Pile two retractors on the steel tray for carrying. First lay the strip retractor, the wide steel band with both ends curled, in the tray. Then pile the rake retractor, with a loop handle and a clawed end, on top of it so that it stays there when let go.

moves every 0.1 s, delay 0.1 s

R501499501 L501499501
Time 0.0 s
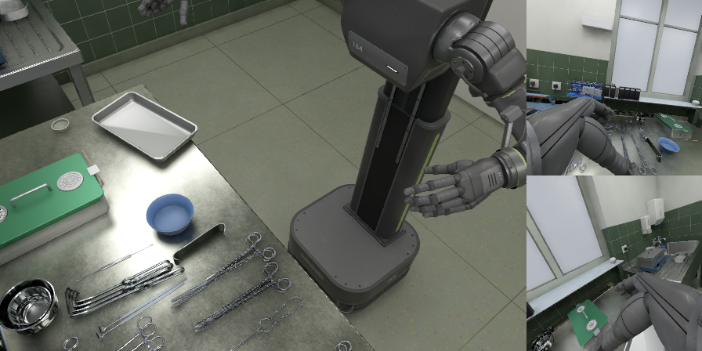C549 R448611458461554425410497544080t513490603i518589604m503590605r489590602l476588586e492579555 L564634365425556535558529576080t513510603i518411604m503411605r489410602l476412586e655668398

R500499502
R497498507499502499500
R491497516497504497500
R484494527494507495500e505508520
R477493538491509493500e508512528
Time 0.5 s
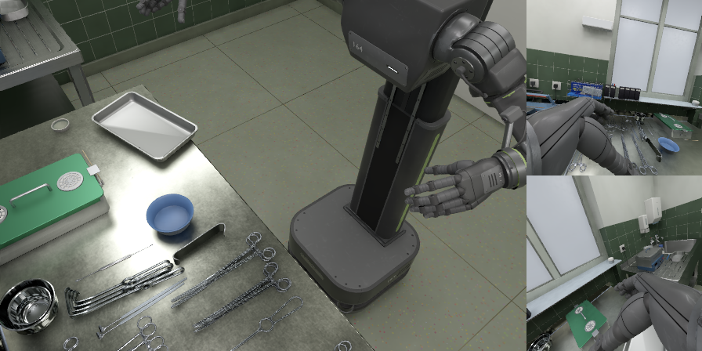C549 R446610462460553425412501548080t513490603i518589604m503590605r489590602l476588586e493581558 L564634365425556536558529576080t513510603i518411604m503411605r489410602l476412586e655668398

R473493549488512491500e511516535
R471496557484513488500e512525540
R471502562480514485500e513534543
R472509562476513481500e512545543
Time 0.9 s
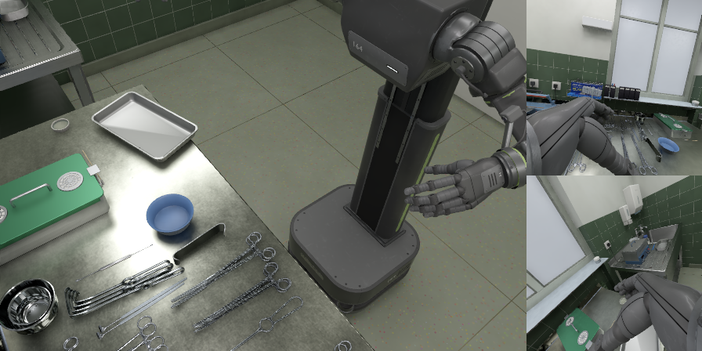C549 R436609480456545423421521558080t513490603i518589604m503590605r489590602l476588586e497589572 L564634365425556536558529576080t513510603i518411604m503411605r489410602l476412586e655668398

R474519559475509479500e510555539
R474533550478503480500e507565533
R475548536484494484500e502571522
R478561514488485488500e495577509
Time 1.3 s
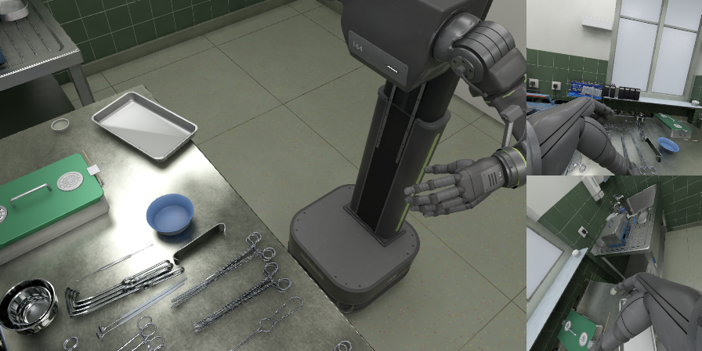C549 R427618498461533414433554552080t513490603i518589604m503590605r489590602l476588586e500610584 L564634365425556536558529576080t513510603i518411604m503411605r489410602l476412586e655668398

R485568487492476493500e488578493
R493573461497469500500e482575478
R502572437502462508500e476566464
R512567416506457517500e471555451
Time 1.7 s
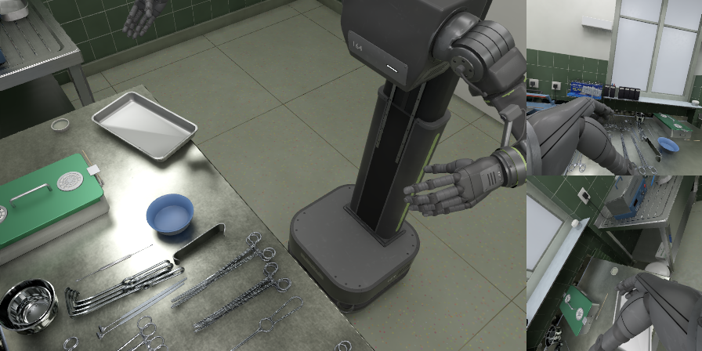C549 R423642489493529405422558523080t513490603i518589604m503590605r489590602l476588586e494636579 L564634365425556535558529576080t513510603i518411604m503411605r489410602l476412586e655668398

R524559399508453524500e468543440
R537550386509451531500e467531430
R549539380509449537500e467517423
R558530380509448543500e469503418
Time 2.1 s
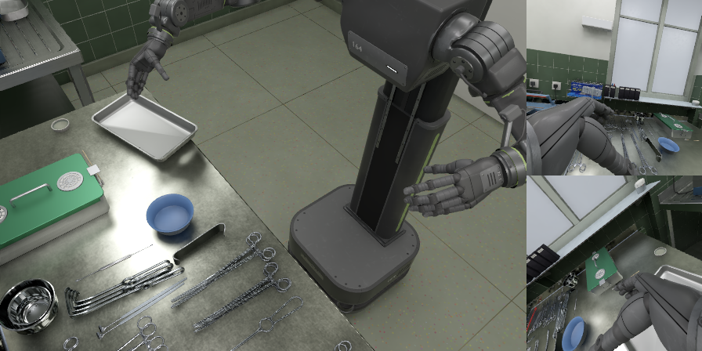C549 R435662451535543417407530477080t513490603i518589604m503590605r489590602l476588586e483649556 L564634365425556535558529576080t513510603i518411604m503411605r489410602l476412586e655668398

R563522387509448548500e473490416
R563516398510450552500e479478417
R559512411510452556500e485466420
R551509425509455558500e492460426
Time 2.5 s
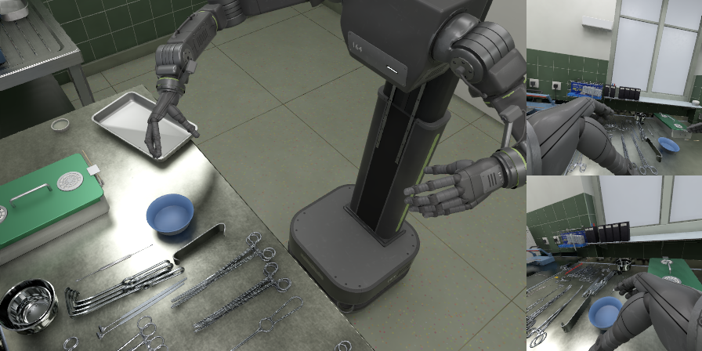C549 R456669415541575449434486426080t513490603i518589604m503590605r489590602l476588586e475643527 L564634365425556535558529576080t513510603i518411604m503411605r489410602l476412586e655668398

R540507439509458559500e498455432
R528503451509461558500e504452439
R516499461509465557500e509452446 Le500500499
R505494469509469553500e512454453 Le500499499
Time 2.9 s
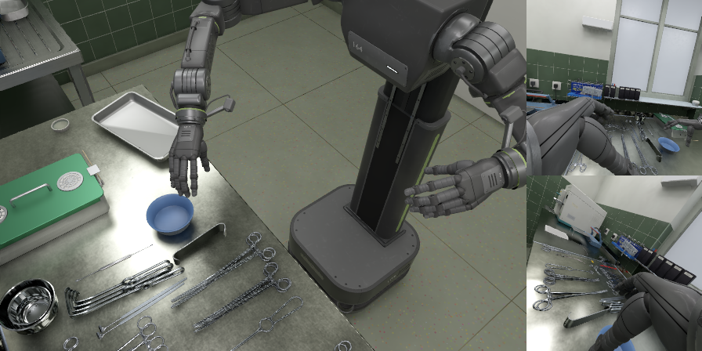C549 R466672394493595471501471404080t513490603i518589604m503590605r489590602l476588586e475627505 L564634365425556535558529576080t513510603i518411604m503411605r489410602l476412586e655668398

R497490476508473549500e515457461
R492486482508477543500e516461468
R491484486507481537500e515468474
R491484490506485530500e513475480
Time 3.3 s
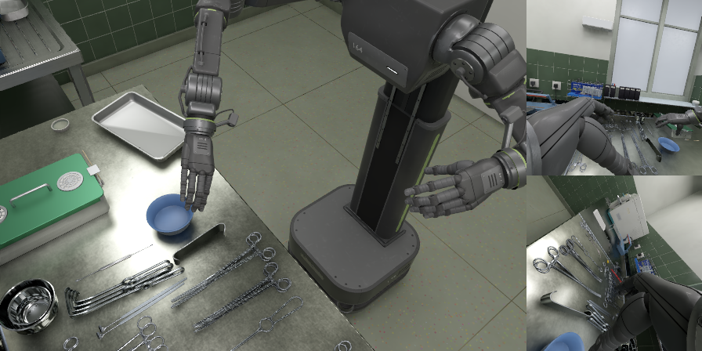C549 R462667387454584472538490408080t513490603i518589604m503590605r489590602l476588586e480613493 L564634365425556536558529576080t513510603i518411604m503411605r489410602l476412586e656668398

R492487494504489522500e510482487
R495491497502493514500
R497495499501497507500
R499498501
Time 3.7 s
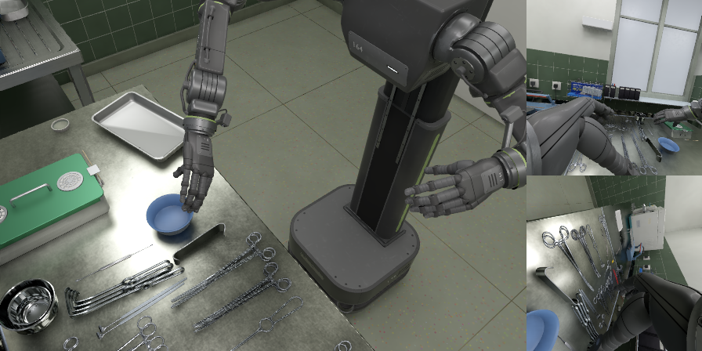C549 R460664385443577470546500411080t513490603i518589604m503590605r489590602l476588586e483608489 L564634365425556536558529576080t513510603i518411604m503411605r489410602l476412586e656668398

hold
hold
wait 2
R501499502
R502499503
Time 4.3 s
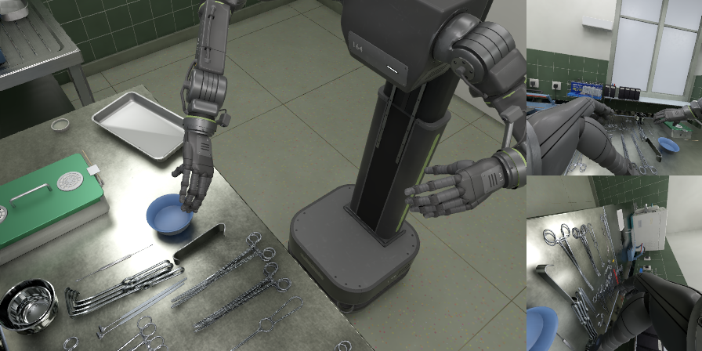C549 R460664386443577471546500411080t513490603i518589604m503590605r489590602l476588586e483608489 L564634365425556536558529576080t513510603i518411604m503411605r489410602l476412586e656668398

hold
R501499503
hold
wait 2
R501504501500499500500t500504501i500496501m500496500r500496500l500497502
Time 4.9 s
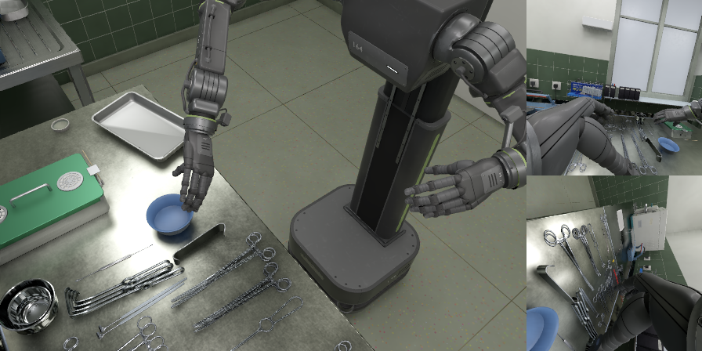C549 R460664386443577471546500411080t513490603i518589604m503590605r489590602l476588586e483608489 L564634365425556536558529576080t513510603i518411604m503411605r489410602l476412586e656668398

R503511499500497500500t500510501i500490501m500490500r500490500l500493504
R504521496500495500500t500511501i500487501m500488500r500488500l500491504
R505530494500492500500t500513500i500488500m500488500r500488500l501490504
R506539491499488500500t500511500i500489500m500488500r500488500l501491503
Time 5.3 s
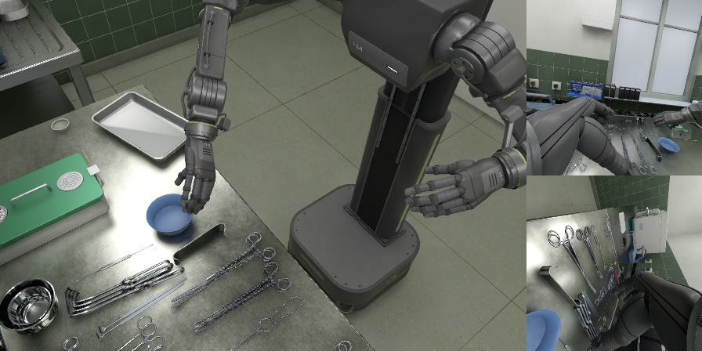C549 R461670384445577468551500414062t513502605i518576606m503577605r490577602l477578590e482614488 L564634365425556536558529576080t513510603i518411604m503411605r489410602l476412586e656668398

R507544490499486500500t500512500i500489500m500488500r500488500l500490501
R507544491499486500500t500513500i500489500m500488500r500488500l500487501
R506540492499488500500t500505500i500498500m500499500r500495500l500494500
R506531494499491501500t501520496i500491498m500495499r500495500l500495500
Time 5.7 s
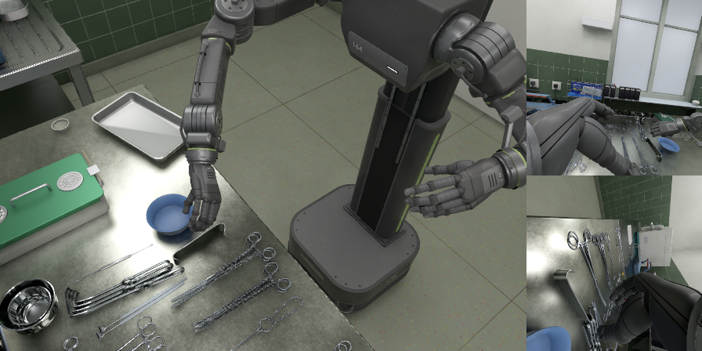C549 R464687380452577458565499424037t513515605i518564606m503566605r490564602l477565592e484632485 L564634365425556536558529576080t513510603i518411604m503411605r489410602l476412586e656668398

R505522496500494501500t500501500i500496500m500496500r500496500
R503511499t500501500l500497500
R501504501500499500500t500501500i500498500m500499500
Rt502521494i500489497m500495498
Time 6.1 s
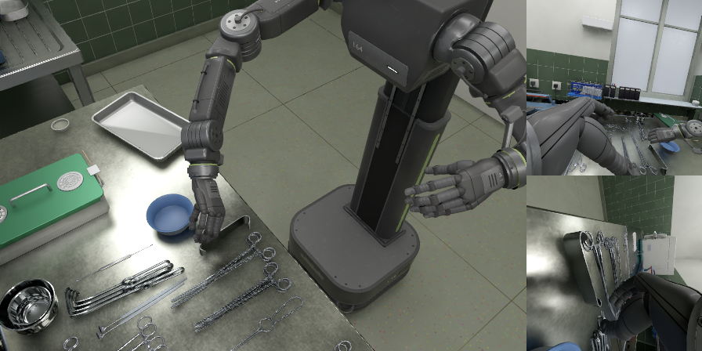C549 R465691379453577457568500426025t513522604i518558605m503561605r490560602l477562592e487638483 L564634365425556536558529576080t513510603i518411604m503411605r489410602l476412586e656668399

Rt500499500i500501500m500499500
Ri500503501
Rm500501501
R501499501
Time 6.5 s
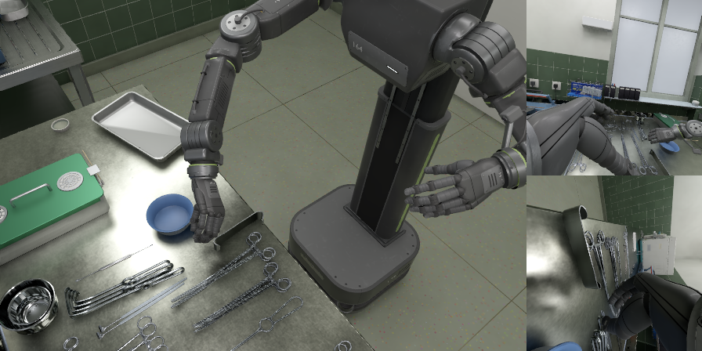C549 R465691379453577457568500426026t513520604i518559605m503560605r490560602l477562592e487638483 L564634365425556536558529576080t513510603i518411604m503411605r489410602l476412586e656668398

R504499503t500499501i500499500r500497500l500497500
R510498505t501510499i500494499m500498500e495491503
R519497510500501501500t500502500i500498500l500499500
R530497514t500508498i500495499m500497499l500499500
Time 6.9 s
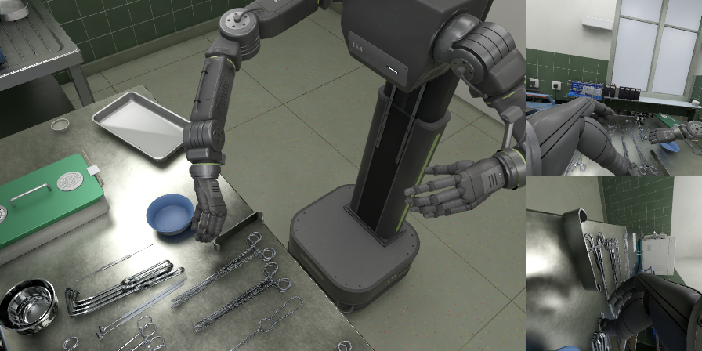C549 R469691380452576457567500426019t513524604i518556605m503558605r490557602l477560592e485635484 L564634365425556536558529576080t513510603i518411604m503411605r489410602l476412586e656668398

R538499518500502500500t499497500i500501500m500498500e491460507
R542504521e493469506 Le500501498
R540510520t500496501e494493510
R528518515t500498501e496514508
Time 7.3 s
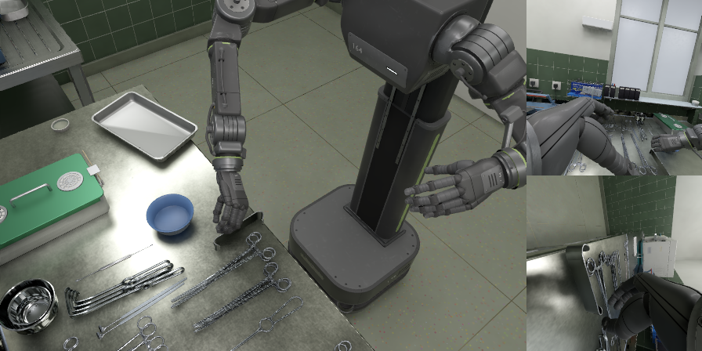C549 R480692385451576457566501425021t512523604i518556605m503556605r490557602l477559592e482625487 L564634365425556536558529576080t513510603i518411604m503411605r489410602l476412586e655669398

R514523509
R504523504
R502518501
R501510501
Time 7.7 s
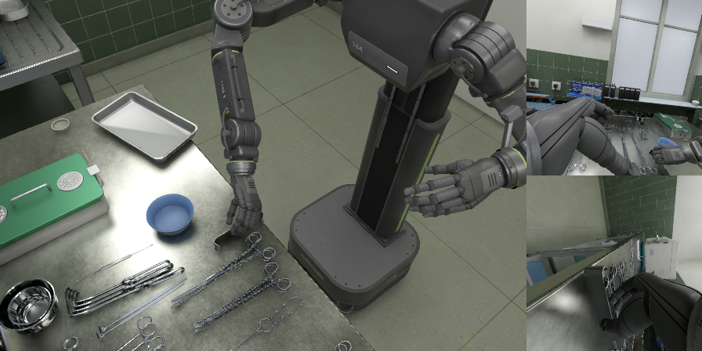C549 R484700387451577458566500425021t512522605i518556605m503556605r490557602l477559592e482632489 L564634365425556536558529576080t513510603i518411604m503411605r489410602l476412586e655668398

hold
hold
hold
hold
hold
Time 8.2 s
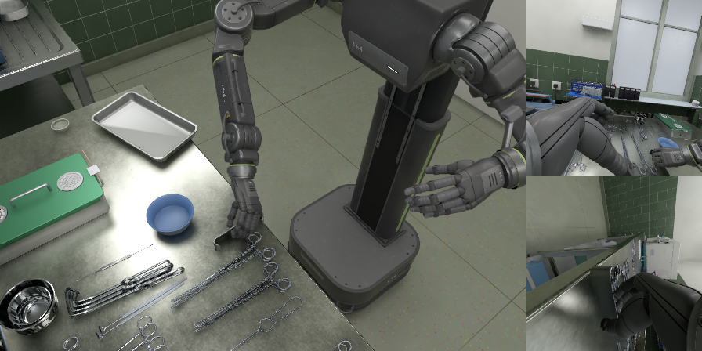C549 R484701387452577458566500425021t512522605i518556605m503556605r490557602l477559592e482633489 L564634365425556536558529576080t513510603i518411604m503411605r489410602l476412586e656668398

hold
R500499501
hold
R500499501
hold
R501499501
hold
Rt500502500m500499500r500499500l500499500
Rt500505500i500496500m500495500r500495500l500495500
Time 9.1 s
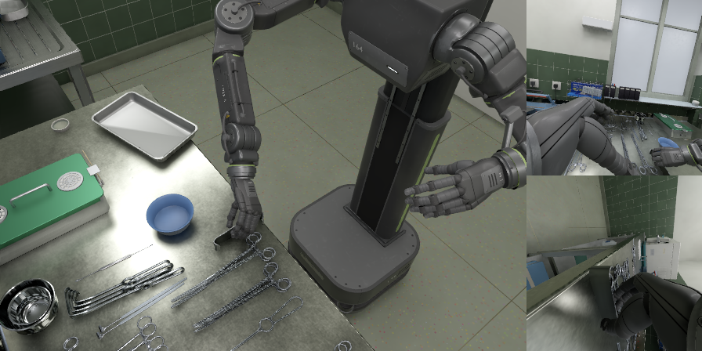C549 R484701387451576458566500425021t513522605i518556605m503556605r490557602l477559592e483633488 L564634365425556536558529576080t513510603i518411604m503411605r489410602l476412586e656668398

R501501502t500505500r500495500
Rt500505500i500496500m500495500r500495500l500494500
Rt500505500i500496500m500495500r500495500l500494500
R500495502t500505500i500496500m500495500r500495500l500494500
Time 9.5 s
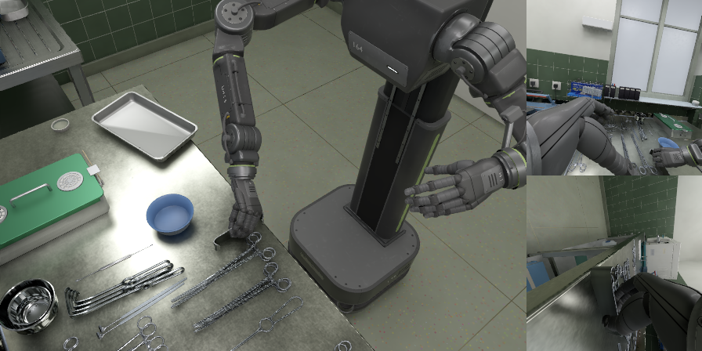C549 R484701387452577458566500425010t513528605i518552605m503550605r490551602l477552592e483633488 L564634365425556536558529576080t513510603i518411604m503411605r489410602l476412586e656668398

R500488502t500505500i500496500m500495500r500495500l500494500
R500477501t500505500i500496500m500495500r500494500l500494500
R501467501t500505500i500496500m500495500r500495500
R501464501t500505500i500496500m500496500
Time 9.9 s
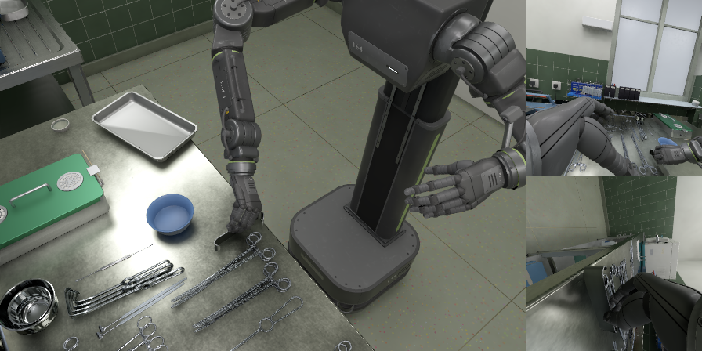C549 R484695387451576458566500425000t513534605i518547605m503544605r490544603l477545592e482628489 L564634365425556536558529576080t513510603i518411604m503411605r489410602l476412586e656668398

R501468502i500495500
R500478502t500504498i500498499
Rt500508497i500496499m500498499
Rt500505498i500498499
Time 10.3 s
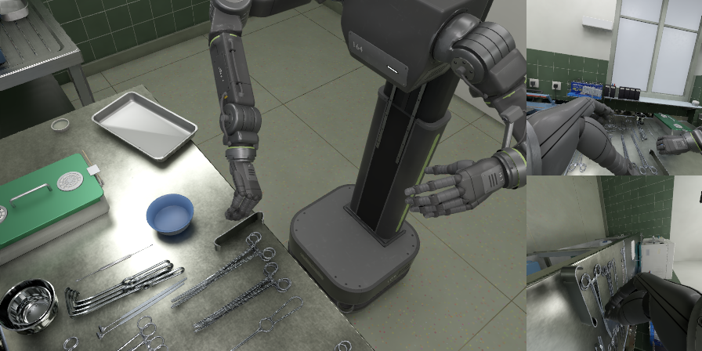C549 R484686387452577458566500425000t513537604i518545606m503542606r490543602l477544592e481622490 L564634365425556536558529576080t513510603i518411604m503411605r489410602l476412586e656668398

R501499502t500505498
hold
hold
hold
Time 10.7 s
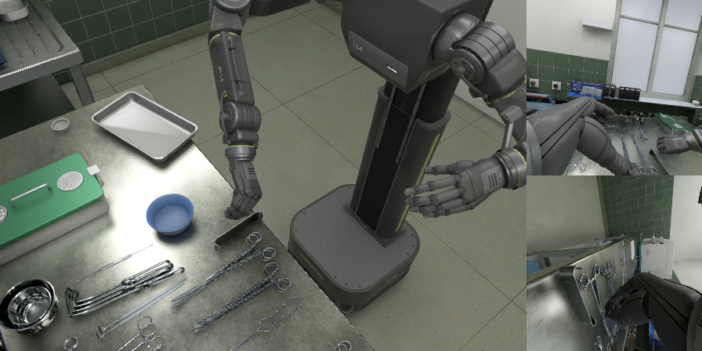C549 R484686387452576458566500425000t512537604i518545606m503542605r490543602l477544592e481622490 L564634365425556536558529576080t513510603i518411604m503411605r489410602l476412586e656668398

hold
Rt501504499m500499499
Rt500499500i500502500m500504500r500504500l499504500
Rt500491501i500508500m500510501r500510500l499509500
Rt500486500i500511500m500510500l500512500
Rm500510500r500508500l500508500
Rr500506500l501506500
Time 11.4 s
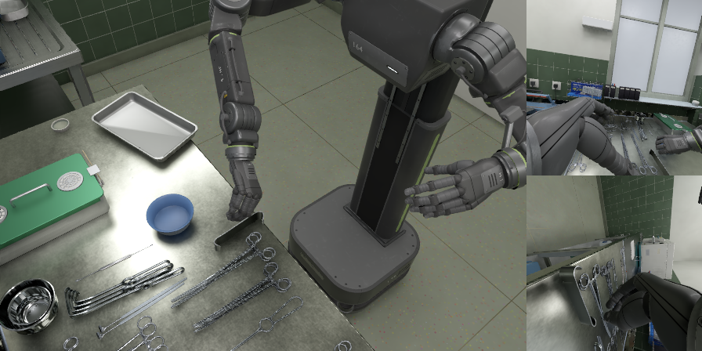C549 R484686387452577458566500425012t513527605i518553605m503551605r490551602l476554592e481622490 L564634365425556536558529576080t513510603i518411604m503411605r489410602l476412586e656668398

Rm500504500
hold
R500501502
R501505502
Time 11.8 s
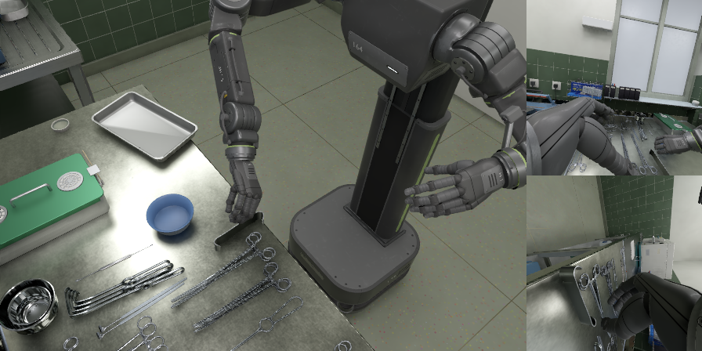C549 R484686387452577458566500425021t513523604i518556606m503556605r490556602l477558592e481622490 L564634365425556536558529576080t513510603i518411604m503411605r489410602l476412586e656668398

R501512503
R502520504500501500500
R502526504
R501527504
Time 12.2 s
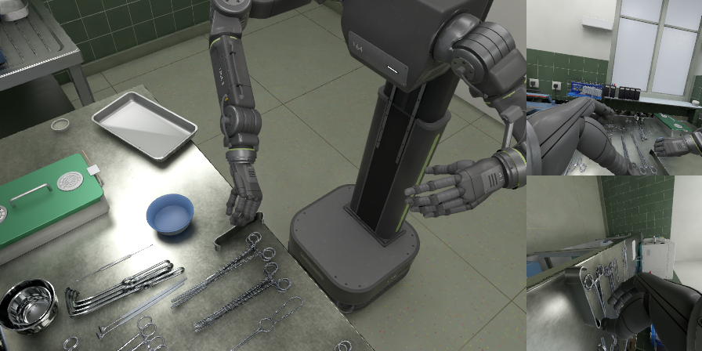C549 R484691387451577458566500425021t513522604i518556606m503556605r490556602l477558592e481627490 L564634365425556536558529576080t513510603i518411604m503411605r489410602l476412586e656668398

R501524503
R501519502
R501513501
R501508502
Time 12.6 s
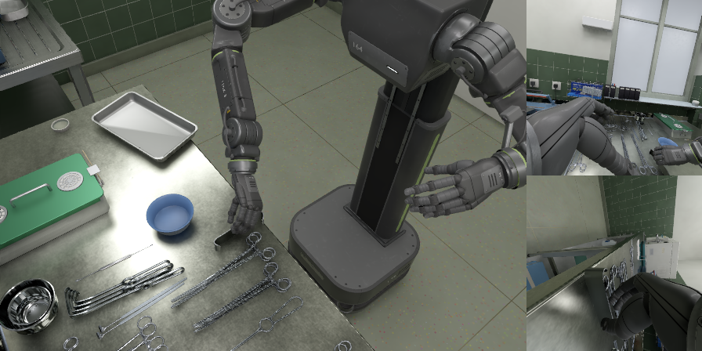C549 R484699388451577458565500424021t513522604i518556606m503556605r490556602l477558592e482633490 L564634365425556536558529576080t513510603i518411604m503411605r489410602l476412586e656668398

hold
R500500502
hold
hold
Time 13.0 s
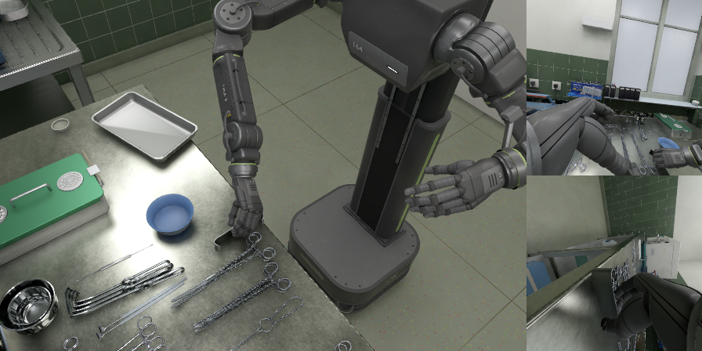C549 R484701388451577458565500424021t513523604i518556606m503556605r490556602l477558592e482634490 L564634365425556536558529576080t513510603i518411604m503411605r489410602l476412586e656668398

Rt500504500i499495500m500496500r500496500l500495500
Rt500505500i499494500m500495500r500494500l500494500
Ri500494500m500495500l500494500
Rt500504500i500494500m500495500r500494500l500494500
Rt500504500i500494500m500495500r500494500l500494500
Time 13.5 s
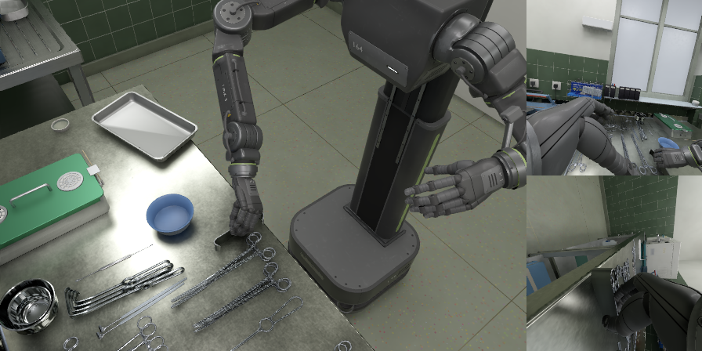C549 R484701388451577458565500424008t513528604i518549606m503550605r489549603l477550592e482634490 L564634365425556536558529576080t513510603i518411604m503411605r489410602l476412586e656668398

Ri500493500m500495500r500494500l500494499
Rt500504500i500494499m500495500r500494500l500495499
Rt500504500m500495500
Rt500504500m500496500
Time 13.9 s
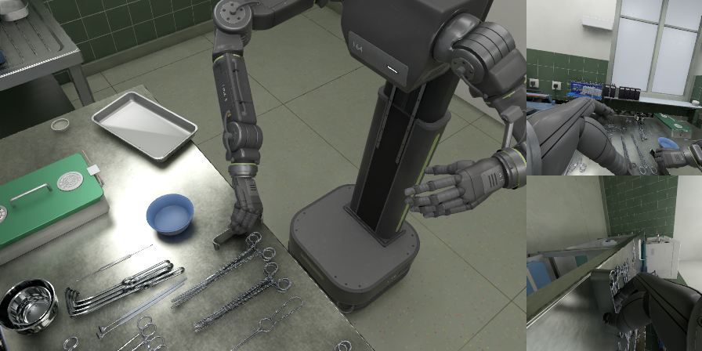C549 R484701388451577458565500424000t513531605i518543606m503544606r489543603l477544591e482634490 L564634365425556536558529576080t513510603i518411604m503411605r489410602l476412586e656668398

Rt500503499i500497499m500500499r500495499l500495500
R500497502t501507497i500494498m500499498
R500492501t501511495i499492497m501498498
R500484501l501499500
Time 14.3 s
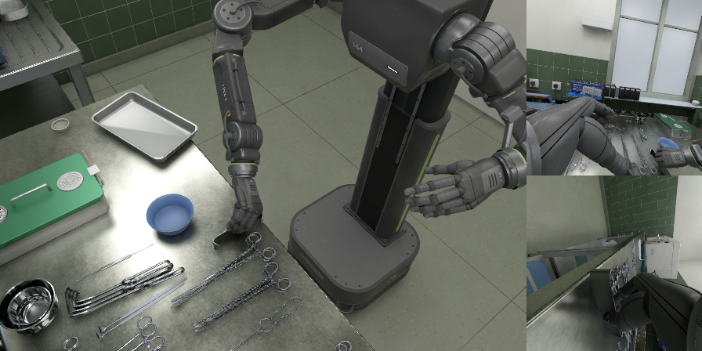C549 R484700388451577458565500424000t513532604i518543605m503544605r489539602l476540591e482634490 L564634365425556536558529576080t513510603i518411604m503411605r489410602l476412586e656668398

R501473502i499492497
R501465502m500497499
R501466502
R501473502
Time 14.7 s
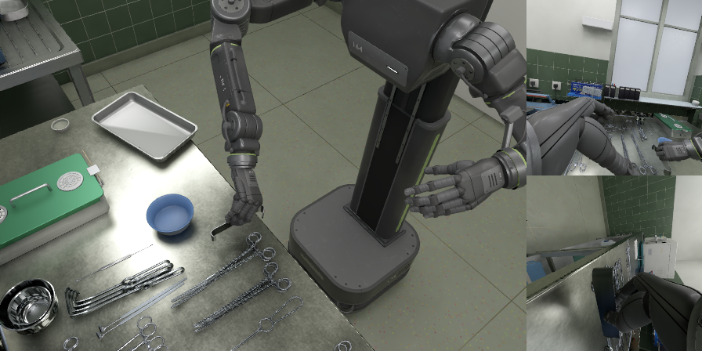C549 R484689388451576458565500424000t513532604i518542606m504543605r489539602l477540592e480626491 L564634365425556536558529576080t513510603i518411604m503411605r489410602l476412586e656668398

R501484502
hold
hold
hold
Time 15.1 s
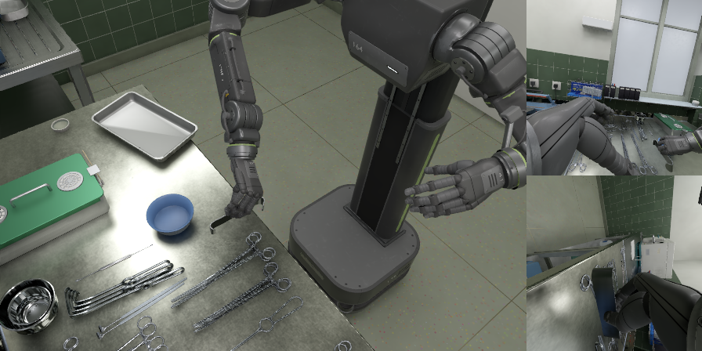C549 R484686388451577458565500424000t513532604i518542606m504543605r489539602l477540592e480623491 L564634365425556536558529576080t513510603i518411604m503411605r489410602l476412586e656668398

R496499508499502500500
R490499516499504500500
R481499528500509500500e489506525
R474499537500513500500
R468499545500518500500
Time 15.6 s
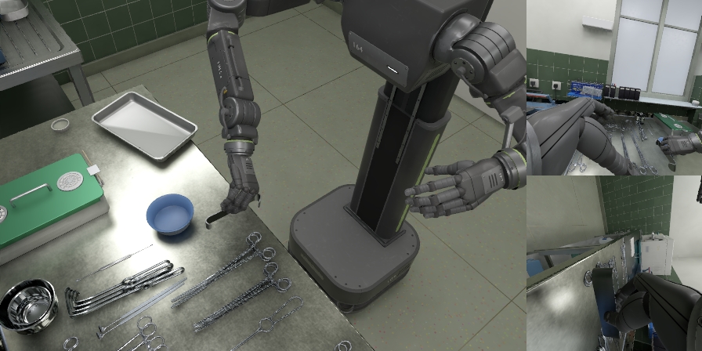C549 R480686394448576461560500420000t513532604i518542605m504543605r489539602l477540592e477625499 L564634365425556536558529576080t513510603i518411604m503411605r489410602l476412586e656668399

R464499549500521500500
R463499550500523500500
R464498548500523500500
R466498546500523500500
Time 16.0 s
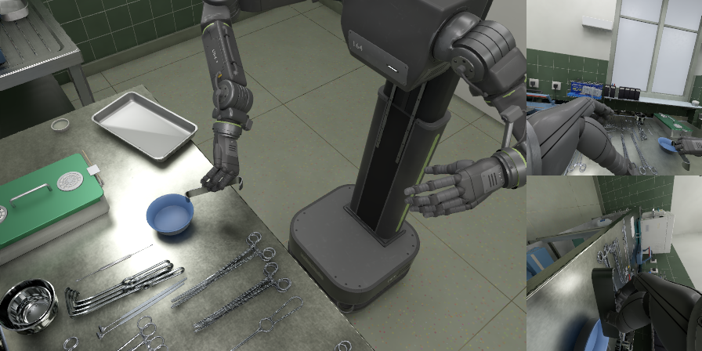C549 R468686410441577475539500408000t513532604i518542605m504543605r489539602l477540592e473630515 L564634365425556536558529576080t513510603i518411604m503411605r489410602l476412586e656668399

R467499544500524501500e497505532
R468499543500524501500e499505527
R468499542500524501500e499502526
R468498542500524500500e500501524
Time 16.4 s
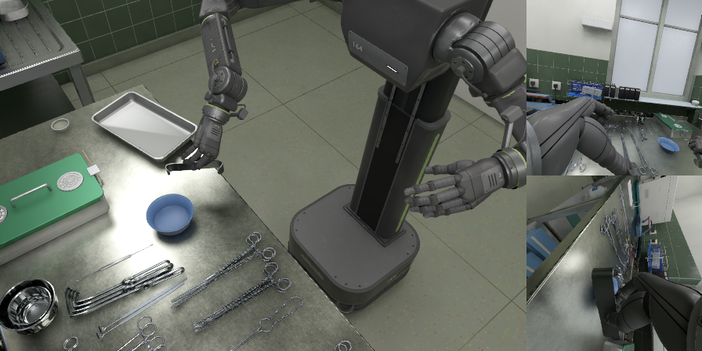C549 R456686426436576492512500401000t513532604i518542605m504543605r489539602l477540592e473632526 L564634365425556536558529576080t513510603i518411604m503411605r489410602l476412586e656668399

R468499543500524500500e501502522
R468498543500524500500e501500520
R467499544500524500500
R465499546500524500500
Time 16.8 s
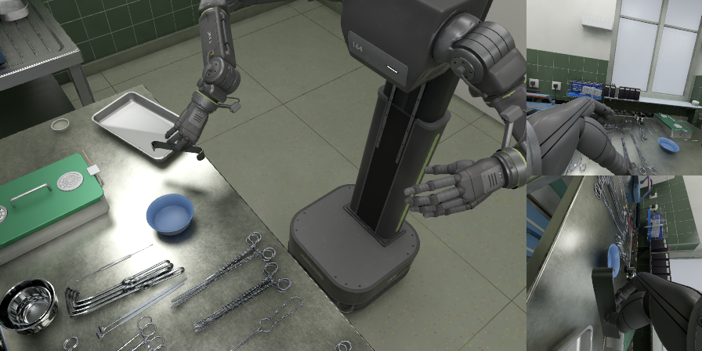C549 R444685441436576510483499401000t513532604i518542605m504543605r489539602l477540592e473633533 L564634365425556536558529576080t513510603i518411604m503411605r489410602l476412586e655668398

R463499548500523501500
R461499550500523501500
R460501552500522501500e504498521
R463510548500518500500e504500518
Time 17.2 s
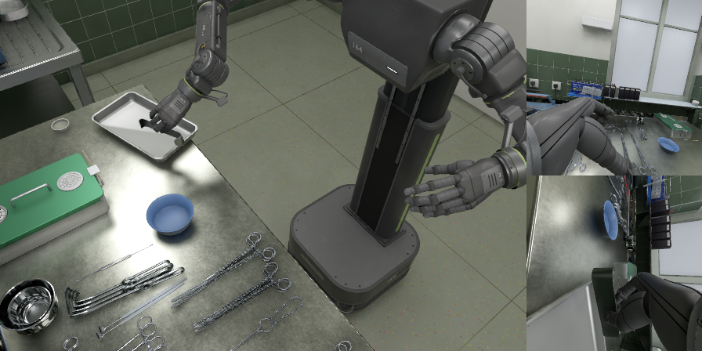C549 R430686460442576529454499411000t513532604i518542605m504543605r489539602l477540592e474633541 L564634365425556536558529576080t513510603i518411604m503411605r489410602l476412586e655668398

R469521541500513500500e504504514
R481531527500508500500e503511506
R491532514e502513499
R498527504
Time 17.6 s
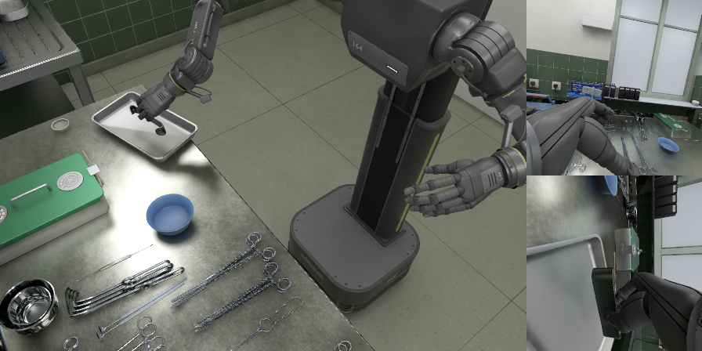C549 R421695472447577536443499418000t513532604i518542605m504543605r489539602l477540592e475635544 L564634365425556535558529576080t513510603i518411604m503411605r489410602l476412586e656668398

R501519501t501510497m500497498
R502510500 L501500501
R501504501
hold
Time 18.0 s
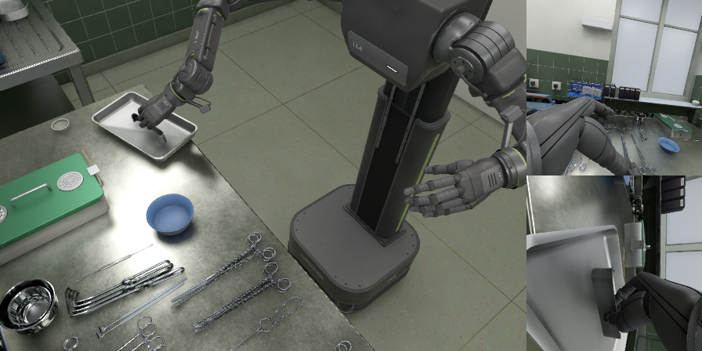C549 R421699472446576536443499418000t513532604i518542605m504543604r489538602l477540592e476638543 L564634365425556536558529576080t513510603i518411604m503411605r489410602l476412586e655668399

hold
hold
Rt500505498i499496498m500499499
Rt500501500i500501500m500500501
Rt500499500m500501500r500501500l500501500
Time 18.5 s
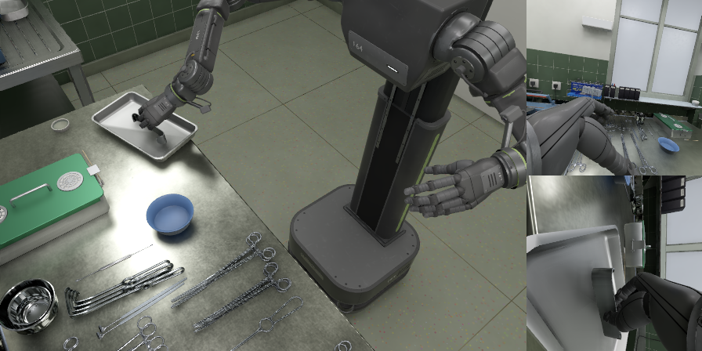C549 R421700472446576536443499418000t513531604i518543606m503543605r489538602l477540592e476638543 L564634365425556536558529576080t513510603i518411604m503411605r489410602l476412586e655668399

Rt500499500i500502500m500502500r500502500l500502500
Rt500498500i500502500m500503500r500503500l500503500
Rt500497500i500503500m500503500r500504500l500504500
Rt500491500i500511500m500510501r499514501l499511501
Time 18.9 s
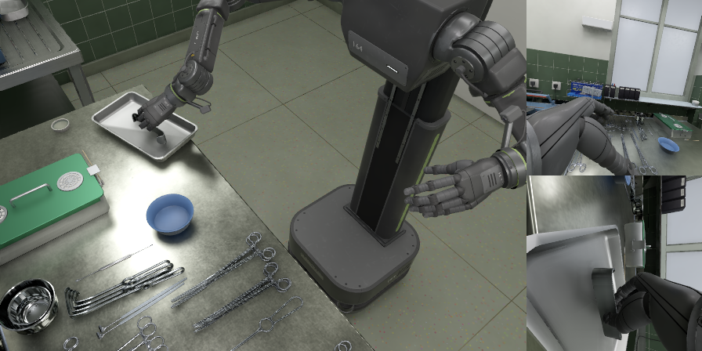C549 R421700472446576536443499418005t513528604i518546605m503546604r489541601l477544592e476638543 L564634365425556536558529576080t513510603i518411604m503411605r489410602l476412586e655668399

Rt500490500i500513500m500511501r500515501l499515500
R501499501t500494500m500510501r500511500l500511500
Rm500505500r501508500l500507500
Rl501505500
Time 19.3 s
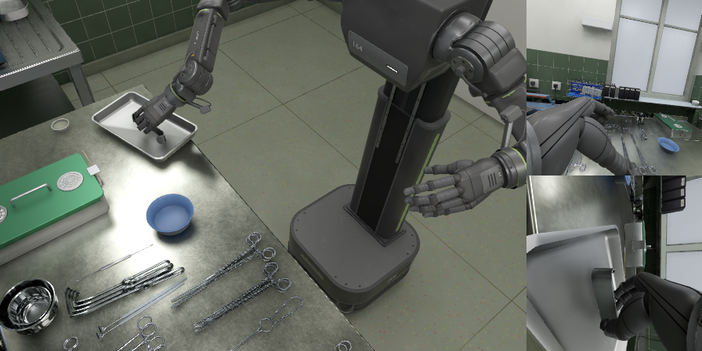C549 R421700472446576536443499418024t513521604i518558605m503557605r490556602l477557592e476638543 L564634365425556536558529576080t513510603i518411604m503411605r489410602l476412586e655668399

Rr500503500
R501496501l500502500
R501491501i499500500
R501484501
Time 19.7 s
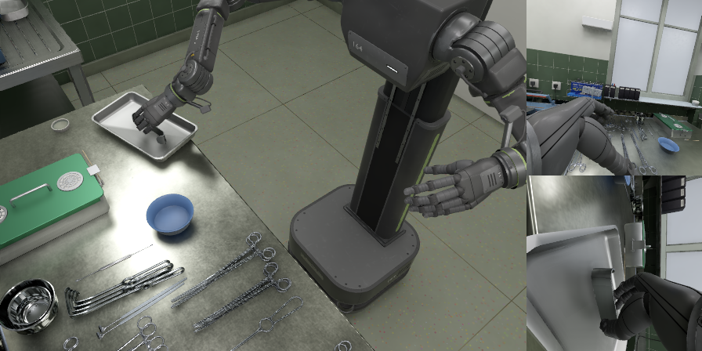C549 R422699472446576536443499418024t513521604i518558605m503557605r489558602l477560592e476637544 L564634365425556536558529576080t513510603i518411604m503411605r489410602l476412586e655668399

R500477501
R500470500
R500466500
R501467501
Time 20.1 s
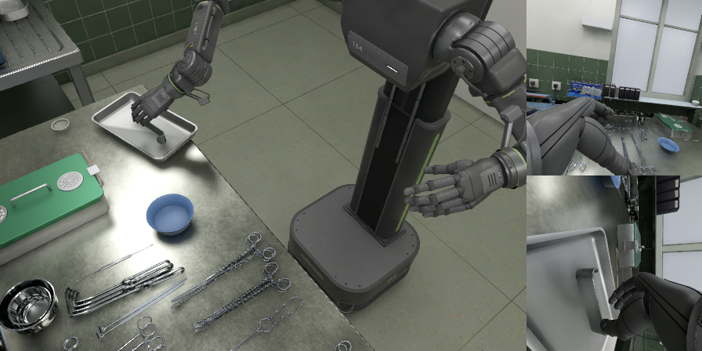C549 R421690472446576536443499418024t513521604i517558605m503557605r489558602l477560592e475634545 L564634365425556536558529576080t513510603i518411604m503411605r489410602l476412586e655668399

R501472501
R501481501
hold
hold
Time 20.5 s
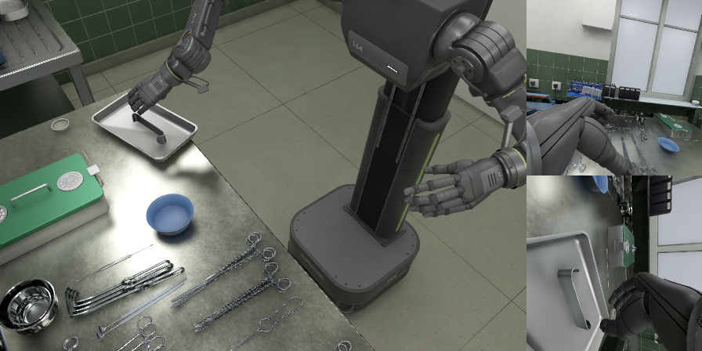C549 R422682472446576536443499418024t513521604i517558605m503557605r489558602l477560592e475631547 L564634365425556536558529576080t513510603i518411604m503411605r489410602l476412586e655668399

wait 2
Lm500501500
Li498500500m500513500r500507501l500501501
Li497500500m500540488r500532497l501517506
Li496500500m501546471r501553476l505544499
